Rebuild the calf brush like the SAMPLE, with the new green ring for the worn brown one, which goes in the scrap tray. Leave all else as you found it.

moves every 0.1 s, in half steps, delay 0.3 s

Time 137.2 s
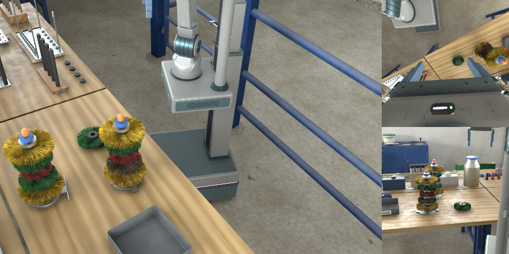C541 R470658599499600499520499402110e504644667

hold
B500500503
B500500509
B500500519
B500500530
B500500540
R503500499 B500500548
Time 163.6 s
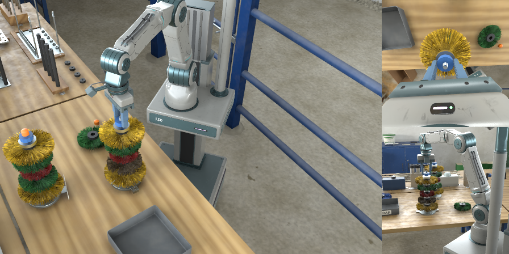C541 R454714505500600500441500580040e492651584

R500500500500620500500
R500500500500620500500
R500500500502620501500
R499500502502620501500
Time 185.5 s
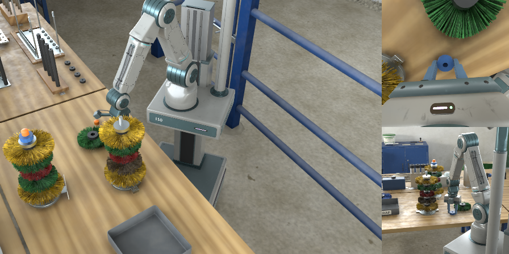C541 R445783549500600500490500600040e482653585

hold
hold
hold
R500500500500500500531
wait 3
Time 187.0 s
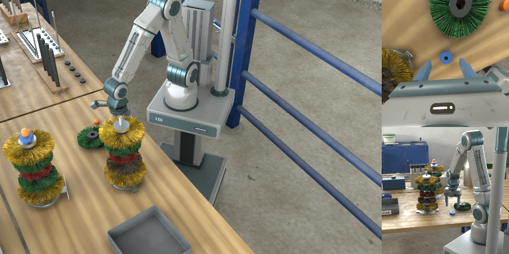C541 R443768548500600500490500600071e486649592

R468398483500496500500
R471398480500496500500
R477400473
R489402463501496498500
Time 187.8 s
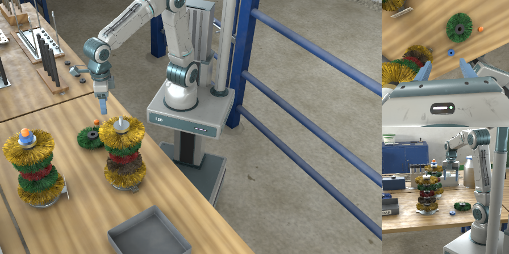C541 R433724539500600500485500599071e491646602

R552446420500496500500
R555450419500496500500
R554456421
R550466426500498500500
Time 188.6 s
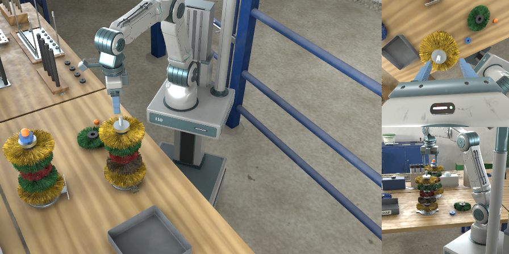C541 R452701508500600500480500598071e490650588

R502566501
R500550500
R500532500
R500514500
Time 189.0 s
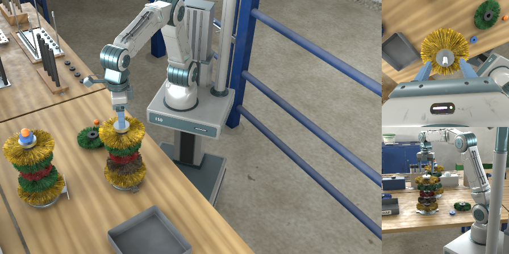C541 R454713505500600500479500598071e490651584

R499504502
hold
hold
R500500500500500500460
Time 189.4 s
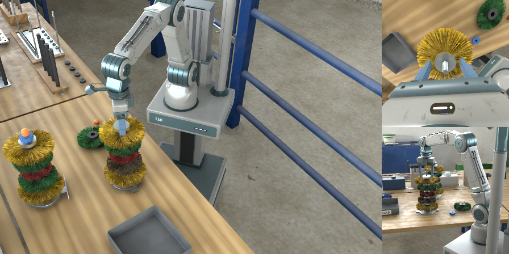C541 R454719505500600500479500598071e490651584

R500500500500500500460
R500500500500500500460
R500500500500500500490
R500492500500500500490
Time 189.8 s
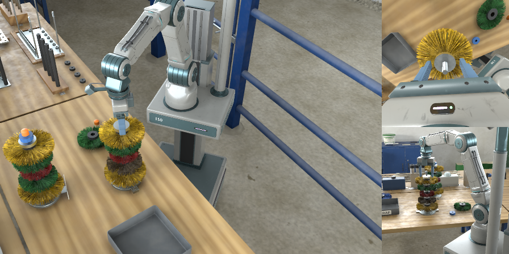C541 R454719505500600500479500598056e490651584

R500470500500500500490
R500442500
R500412500e507500498
R492400497
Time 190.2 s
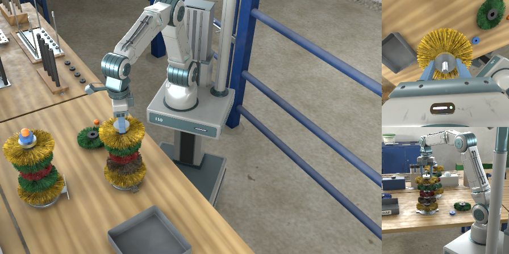C541 R454718505500600500479500598052e490651584

R477414492500502500500
R451450488
R422492482501504498500
R404528478
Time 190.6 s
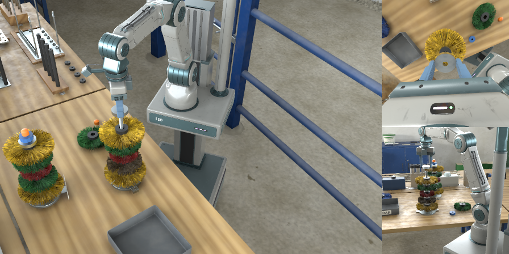C541 R453700504500600500479500598052e491651584

R398552483500504500500
R408568490499506502500
R425582502499506502500
R441594512500504500500
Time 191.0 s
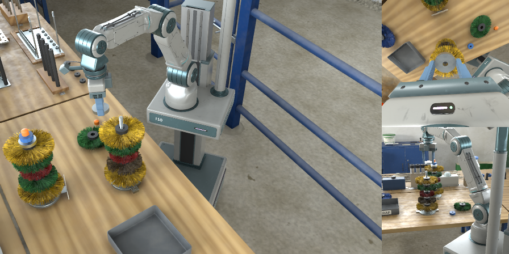C541 R437700501501600501482500598052e483657575

R460600525500504500500
R475604532499504502500
R486606535499504502500
R490608537500504500500
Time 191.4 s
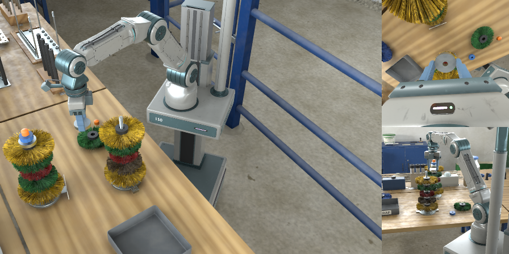C541 R422718502501600501485499599052e475662571

R490608537500506500500e497500501
R490606537e495504496
R492606537500504500500e488510492
R491608533500504500500e481516487
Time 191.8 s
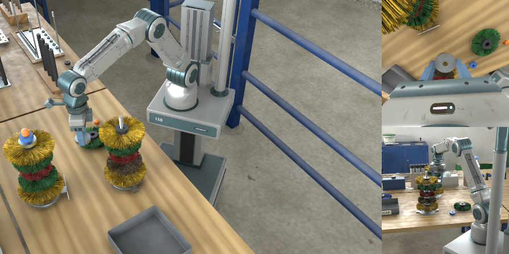C541 R418741509500600500489500599052e474661574

R492610525e477524480
R497606516500502500500
R499592508
R499572502
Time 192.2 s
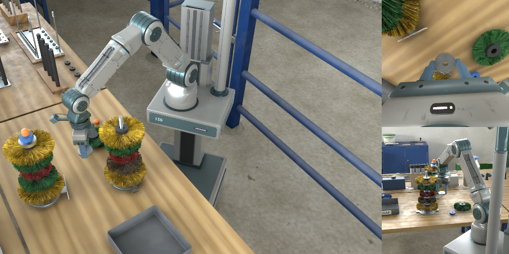C541 R416764516500600500492500600052e471664572

R500548500
R500528500
hold
hold
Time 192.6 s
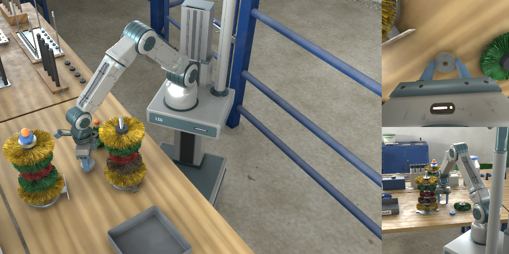C541 R416782517500600501492500600052e466670567

R500500500
hold
hold
hold
hold
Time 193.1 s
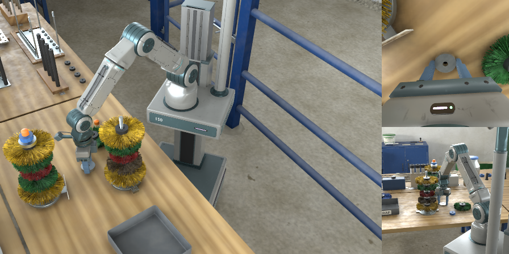C541 R416784517500600500492500600052e465671566

hold
hold
hold
R500500500500500500518
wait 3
R500496500
R500474500
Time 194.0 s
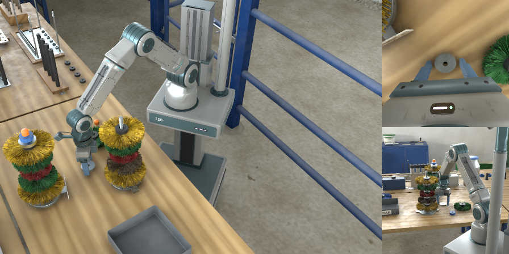C541 R416784517500600500492500600070e465671566

R500446500
R501416498499500502500
R500398494499502504500
R499390485499504510500
R496390480501504517500
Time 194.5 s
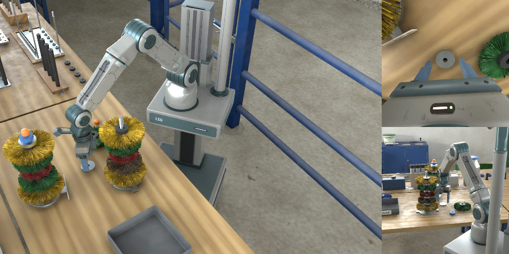C541 R416776517500600500492500600070e466669568

R494390473499506521500
R493392470499506523500
R492392472499506523500
R495392471501506523500e537488502
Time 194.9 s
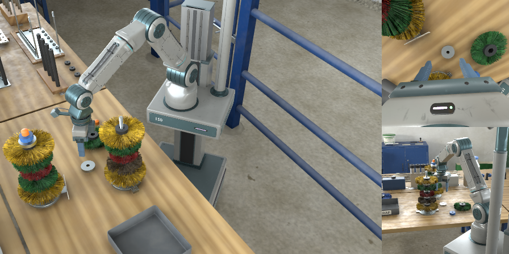C541 R415753514491600500495500600070e474661574

R495390471501506523500
R498390470501506523500
R501392473500506525500
R513394475502508526500
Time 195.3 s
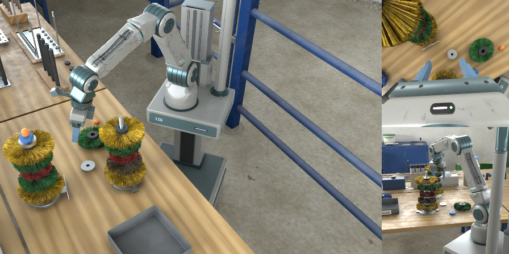C541 R414730508474597500500500600070e482657576

R538404481503508528500
R561418487502508530500
R583440498502508530500
R597464505503508528500
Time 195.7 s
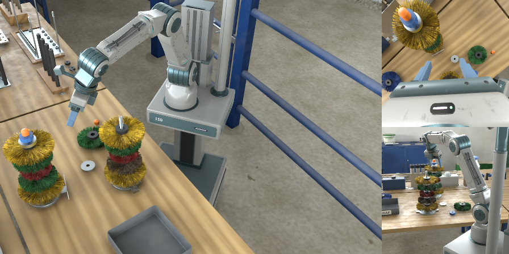C541 R416707503458590502505500600070e487656575

R604484512502506526500
R605496514503506522500
R590518513504506518500
R571542509504504514500
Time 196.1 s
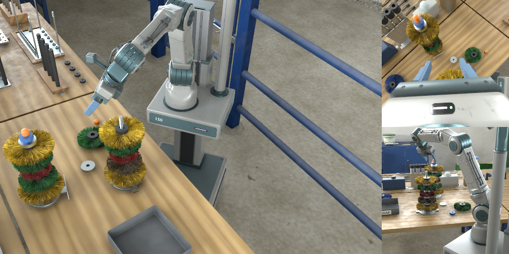C541 R434696502440579507511500599070e499652580

R540572507501502509500
R515594505
R501590503
R500570500
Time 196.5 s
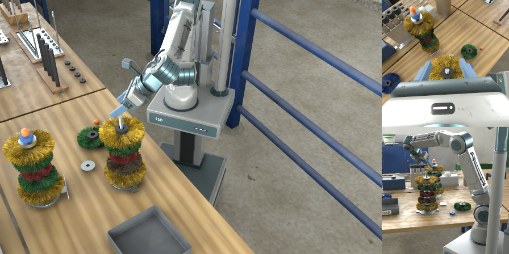C541 R452701505430571510514500599070e507650585

R500546500
R500530500
R500516500
hold
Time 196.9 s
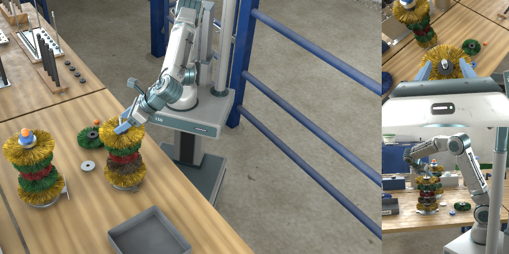C541 R452718505430570510514500599070e508651582

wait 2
R500502500
R500506500
R500510500
R500500500
hold
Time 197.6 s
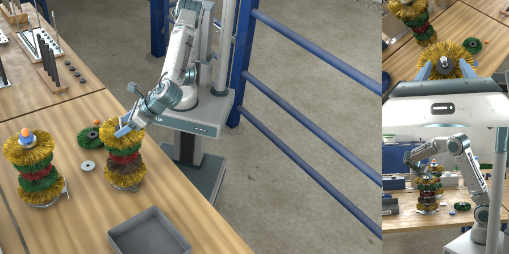C541 R452721505430571510514500599070e508652581

hold
hold
hold
hold
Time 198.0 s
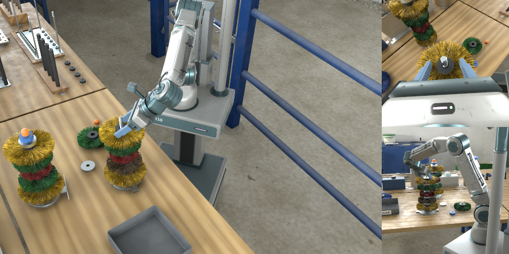C541 R452721505430571510514500599070e508652581

R500500500500500500460
R500500500500502500460
R500500500500502500460
R499500502500500500490
R499494502500500500490
R499474502500500500490
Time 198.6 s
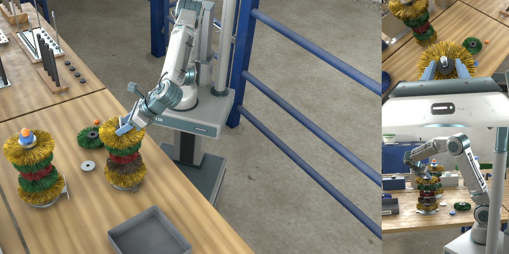C541 R453721505430571510515500599042e508652581

R500448500
R500418500
R500400500
R499390502
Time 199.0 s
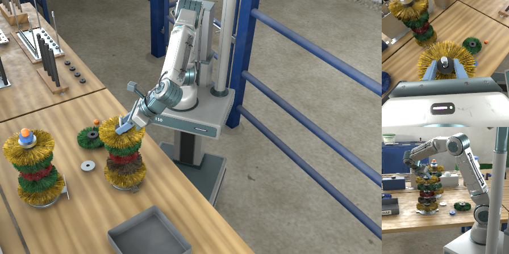C541 R452719505430571510515500599042e508651581

R494402511
R487434533502502501500
R476470559502504501500
R468502582500506500500
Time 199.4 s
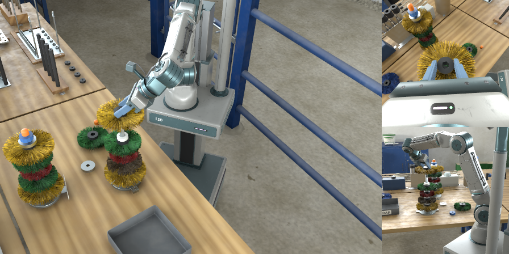C541 R453700505430571510515500599042e507650585

R462526595500506500500
R457538597500506500500
R450544591500506500500
R445550583500508500500
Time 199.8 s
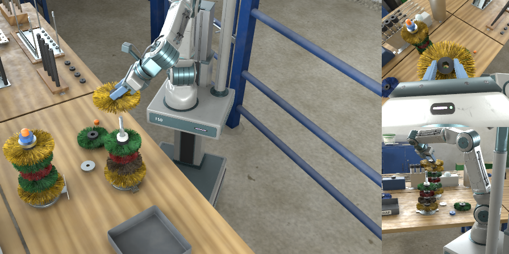C541 R448692516430571512517500598042e505646595

R442556573500508500500
R437562563500506500500
R433566556500506500500
R429568548500506500500
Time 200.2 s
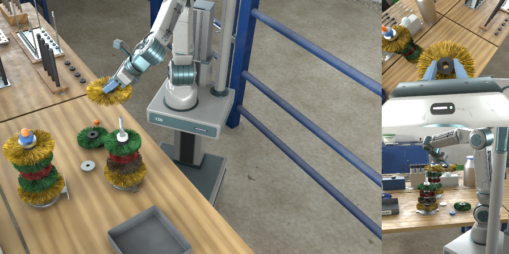C541 R438701536431571515522500598042e502644609

R427570543500506500500
R425572540500506500500
R426572538500506500500
R426572538500506500500
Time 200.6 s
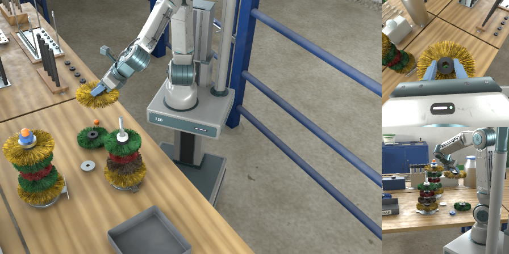C541 R424715548432571518526500596042e500643611

R428572539500506500500
R426572538500506500500
R426572538500506500500e470526427
R426572538500506500500e464532425
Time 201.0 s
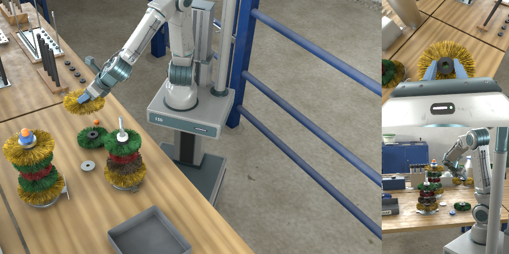C541 R408730556433571522531500595042e497645601

R426570538500506500500e455536426
R426572538500506500500
R426574538500506500500
R429576535499506502500
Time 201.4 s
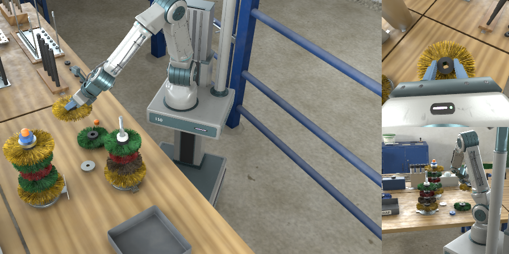C541 R392746565434571525535500594042e490650586

R439578530
R462576519500502500500
R482566509
R496546501
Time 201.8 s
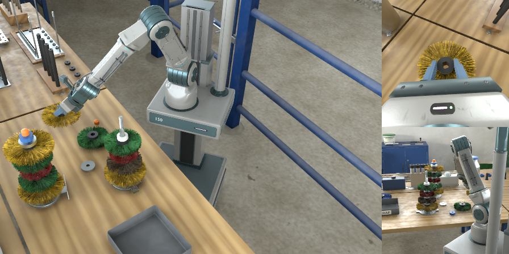C541 R377761573435571528539500592042e478661572

R501528498
R500512500
R500504500
hold
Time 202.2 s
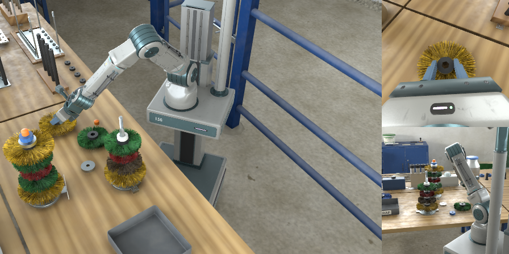C541 R372775576436571529540499592042e471671561

hold
R500500500
hold
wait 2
R500500500500500500516
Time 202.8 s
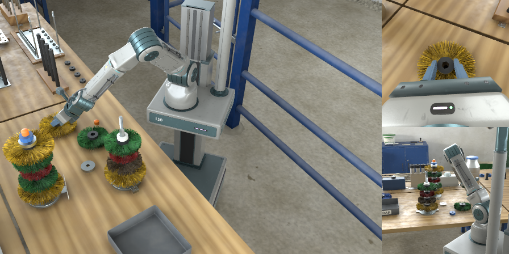C541 R372777576435571529540500592042e471673560

hold
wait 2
R500494500
R501470496
R507444492
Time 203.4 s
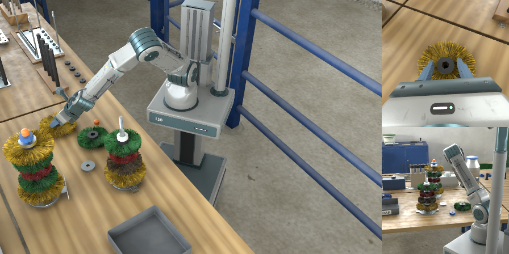C541 R372777576435571529540500592058e471673559

R523424480498498499500
R541418465498496499500
R554418451500494500500
R563426443502494501500
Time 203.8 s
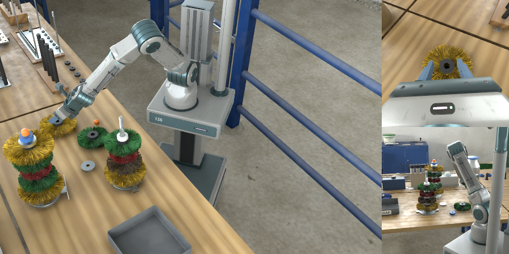C541 R373769575435571529540500592058e473668565

R566432442502494501500
R566432442500494500500
R566430442500494500500
R566430442500494500500
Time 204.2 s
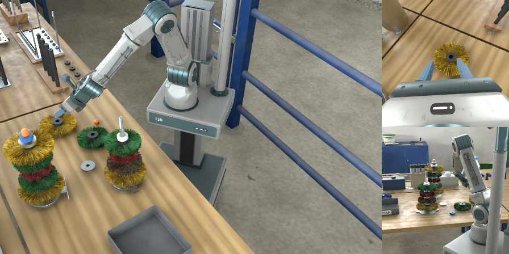C541 R385752564434571526536500593058e483656577

R566432442500492500500
R564432441500492500500
R566432442500494500500
R567432440500494500500
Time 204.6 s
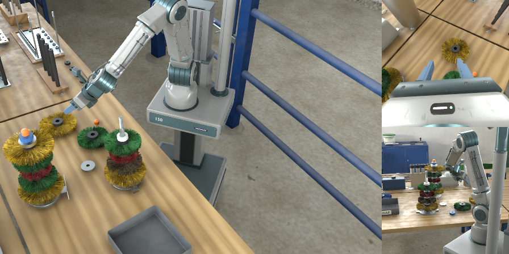C541 R399738552433571522532500595058e492650588

R566432442500494500500
R566432442500494500500
R567436438500494500500
R570440437500494500500
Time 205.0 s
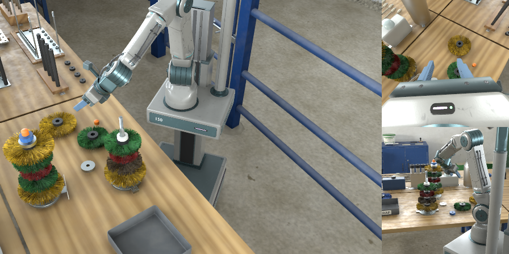C541 R413723539432571519527500596058e497647595

R572444436502492501500
R575448434502492501500
R575454432500494500500
R575460432500494500500
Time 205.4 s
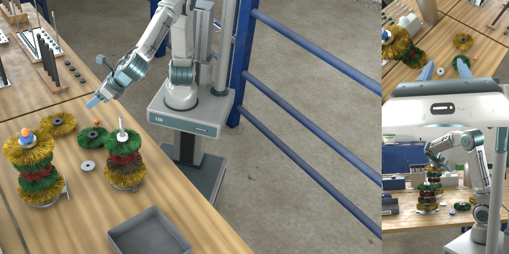C541 R428709527431571515522500597058e501646596

R572468436500494500500
R568484441500494500500
R548524459
R524564479500498500500
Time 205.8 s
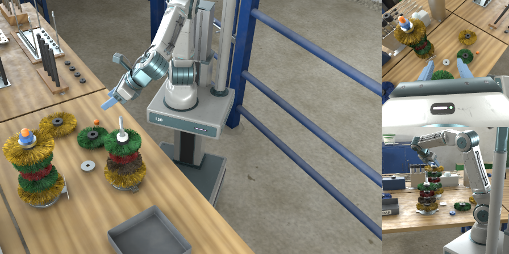C541 R444700512430571512517500599058e504647591

R507592492
R503604499e512510477
R502596501
R501578503
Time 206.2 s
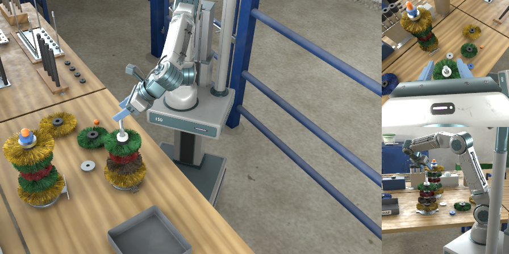C541 R452707505430571511515500599058e506650584

R499558502
R497540501
R500520500
hold
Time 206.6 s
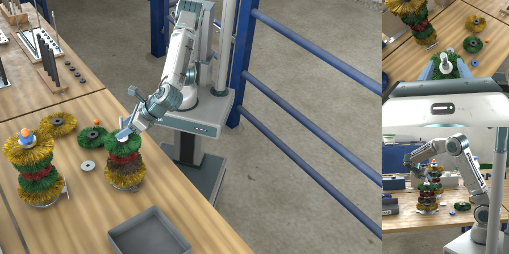C541 R453726505430570511515500599058e508652579

hold
hold
R498500499500500500460
R500500500500500500460
R500500500500500500460
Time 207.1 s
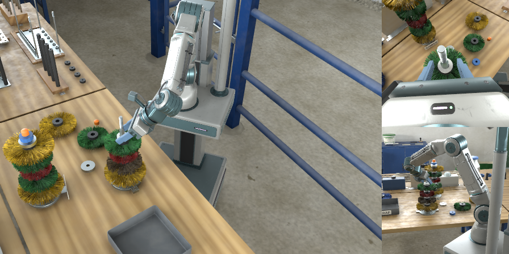C541 R453730505430571510515500599058e509653578

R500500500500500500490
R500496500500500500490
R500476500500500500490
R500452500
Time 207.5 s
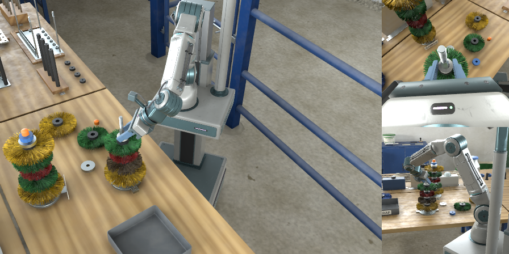C541 R453730505430571510515500599036e509653577

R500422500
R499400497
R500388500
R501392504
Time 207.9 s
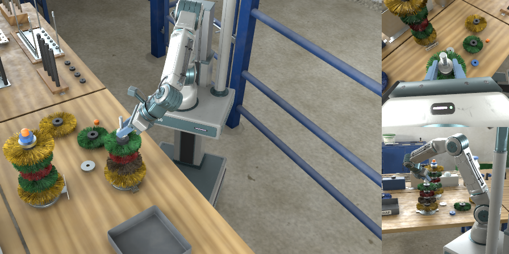C541 R453723505430571510515500599036e508652579

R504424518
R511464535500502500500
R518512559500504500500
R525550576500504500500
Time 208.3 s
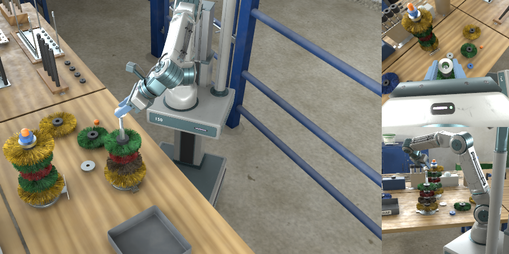C541 R453701505430571510515500599036e507650585

R525574582500504500500
R523582577500504500500
R521590568503506499500
R518596561
